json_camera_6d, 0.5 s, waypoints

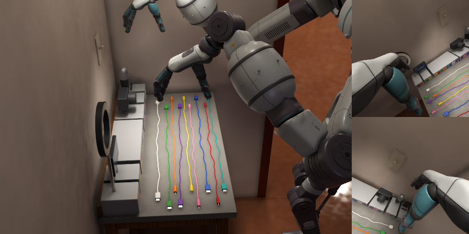R -127 -366 1701, 1 82 57, -100 -1 4, 119, tips 21 -14 152, 30 130 154, 6 130 154. L 25 -72 1258, 2 82 57, 100 1 -4, 119, tips 22 14 152, 30 -130 154, 6 -130 154. Base. Camera 1084, -4 -82 -57
{"right": {"position": [-0.127, -0.366, 1.701], "rotation": [-0.036, 0.568, -0.822, -0.999, -0.009, 0.038], "gripper": 0.119, "thumb": [0.021, -0.014, 0.152], "index": [0.030, 0.130, 0.154], "middle": [0.006, 0.130, 0.154]}, "left": {"position": [0.025, -0.072, 1.258], "rotation": [0.040, -0.571, 0.820, 0.999, 0.009, -0.042], "gripper": 0.119, "thumb": [0.022, 0.014, 0.152], "index": [0.030, -0.130, 0.154], "middle": [0.006, -0.130, 0.154]}, "base": [0.000, 0.000, 0.000]}

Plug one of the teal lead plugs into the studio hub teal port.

{"right": {"position": [-0.128, -0.366, 1.701], "rotation": [-0.037, 0.569, -0.822, -0.999, -0.009, 0.038], "gripper": 0.119, "thumb": [0.021, -0.014, 0.152], "index": [0.030, 0.130, 0.154], "middle": [0.006, 0.130, 0.155]}, "left": {"position": [0.024, -0.072, 1.259], "rotation": [0.040, -0.572, 0.819, 0.999, 0.009, -0.042], "gripper": 0.119, "thumb": [0.022, 0.014, 0.152], "index": [0.030, -0.130, 0.154], "middle": [0.006, -0.130, 0.154]}, "base": [0.005, 0.082, -0.077]}
